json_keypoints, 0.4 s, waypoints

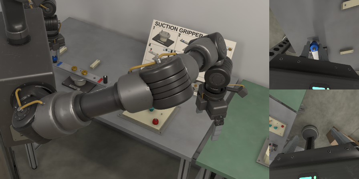R 573 -268 418, 0 0 -100, 0 -100 0, 110. L 170 590 99, 0 -1 -100, 95 31 0, 27. Base. Camera 104 -1017 1311, 22 71 -67, 96 -26 3
{"right": {"points": [573.5, -267.5, 538.3, 573.5, -202.6, 418.3, 573.3, -332.6, 418.4]}, "left": {"points": [169.6, 590.2, 219.2, 191.9, 596.7, 99.1, 147.2, 582.3, 99.2]}, "base": [0.0, 0.0, 0.000]}

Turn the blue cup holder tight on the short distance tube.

{"right": {"points": [573.3, -267.6, 538.1, 573.4, -202.5, 418.1, 573.3, -332.5, 418.1]}, "left": {"points": [169.7, 590.1, 218.8, 197.2, 598.2, 98.8, 142.0, 581.3, 98.9]}, "base": [0.1, 0.0, 0.000]}
